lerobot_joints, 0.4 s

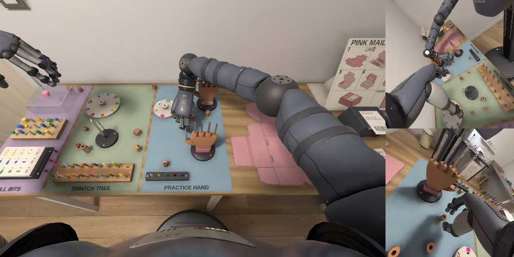R joints 78 -2 -96 44 117 -97 -121, 510 21 58, 0 0 -100, -97 25 0, 26, tips 15 26 124, 23 67 126, 6 68 125, -10 40 66, -22 39 59. L joints 63 71 -31 87 116 -109 -60, 440 410 323, 0 0 -100, -9 100 0, 96, tips 15 12 123, 21 -106 124, 4 -106 125, -13 -107 122, -28 -104 102. Torso joints 693. Base. Head 0 56. Camera 121 0 590, 56 0 -83, 0 -100 0
{"right_j1.pos": 78.1, "right_j2.pos": -1.7, "right_j3.pos": -95.9, "right_j4.pos": 43.6, "right_j5.pos": 117.4, "right_j6.pos": -96.7, "right_j7.pos": -121.0, "right_grip.pos": 27, "right_thumb_x.pos": 14.9, "right_thumb_y.pos": 26.3, "right_thumb_z.pos": 123.9, "right_index_x.pos": 23.5, "right_index_y.pos": 67.1, "right_index_z.pos": 125.7, "right_middle_x.pos": 5.9, "right_middle_y.pos": 67.6, "right_middle_z.pos": 124.9, "right_ring_x.pos": -9.9, "right_ring_y.pos": 40.2, "right_ring_z.pos": 65.8, "right_little_x.pos": -21.5, "right_little_y.pos": 39.0, "right_little_z.pos": 59.5, "left_j1.pos": 63.3, "left_j2.pos": 70.9, "left_j3.pos": -30.7, "left_j4.pos": 87.1, "left_j5.pos": 116.2, "left_j6.pos": -108.7, "left_j7.pos": -59.6, "left_grip.pos": 100, "left_thumb_x.pos": 15.0, "left_thumb_y.pos": 12.0, "left_thumb_z.pos": 123.1, "left_index_x.pos": 21.1, "left_index_y.pos": -105.7, "left_index_z.pos": 124.2, "left_middle_x.pos": 4.0, "left_middle_y.pos": -106.2, "left_middle_z.pos": 125.3, "left_ring_x.pos": -12.5, "left_ring_y.pos": -106.9, "left_ring_z.pos": 121.5, "left_little_x.pos": -28.1, "left_little_y.pos": -104.4, "left_little_z.pos": 102.2, "t1.pos": 692.7, "forward.pos": 0.0, "left.pos": 0.0, "turn_left.pos": 0.0, "pan.pos": -0.1, "tilt.pos": 56.0}

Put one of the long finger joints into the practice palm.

{"right_j1.pos": 76.1, "right_j2.pos": -2.1, "right_j3.pos": -95.8, "right_j4.pos": 41.9, "right_j5.pos": 116.3, "right_j6.pos": -95.5, "right_j7.pos": -122.4, "right_grip.pos": 22, "right_thumb_x.pos": 14.9, "right_thumb_y.pos": 29.3, "right_thumb_z.pos": 123.9, "right_index_x.pos": 23.5, "right_index_y.pos": 64.1, "right_index_z.pos": 124.7, "right_middle_x.pos": 5.9, "right_middle_y.pos": 66.6, "right_middle_z.pos": 124.9, "right_ring_x.pos": -10.0, "right_ring_y.pos": 40.2, "right_ring_z.pos": 65.9, "right_little_x.pos": -21.3, "right_little_y.pos": 39.1, "right_little_z.pos": 59.5, "left_j1.pos": 63.3, "left_j2.pos": 70.9, "left_j3.pos": -30.7, "left_j4.pos": 87.0, "left_j5.pos": 116.3, "left_j6.pos": -108.7, "left_j7.pos": -59.7, "left_grip.pos": 100, "left_thumb_x.pos": 15.0, "left_thumb_y.pos": 12.0, "left_thumb_z.pos": 123.1, "left_index_x.pos": 21.1, "left_index_y.pos": -105.6, "left_index_z.pos": 124.2, "left_middle_x.pos": 4.0, "left_middle_y.pos": -106.2, "left_middle_z.pos": 125.3, "left_ring_x.pos": -12.6, "left_ring_y.pos": -106.9, "left_ring_z.pos": 121.5, "left_little_x.pos": -28.2, "left_little_y.pos": -104.3, "left_little_z.pos": 102.2, "t1.pos": 692.7, "forward.pos": 0.0, "left.pos": 0.0, "turn_left.pos": 0.0, "pan.pos": -0.1, "tilt.pos": 56.0}
